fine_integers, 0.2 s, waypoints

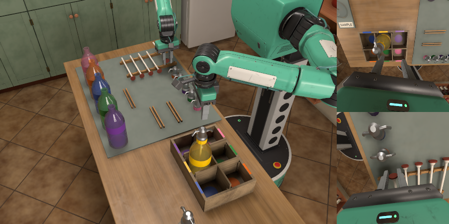R 445 -228 81, 1 2 -100, 100 -3 1, 24. L 573 341 298, 0 0 -100, -23 -97 0, 50. Base. Camera 979 984 1055, -28 -64 -71, -91 42 -2
44486,-22752,8108,-22501,-21803,-346,2436,57292,34074,29800,31184,-3689,-7,4962,0,0,0

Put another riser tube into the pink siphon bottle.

47616,-24068,13028,-22435,-20617,-2292,7,54373,28486,29804,31251,-3008,-20,4962,12,6,3
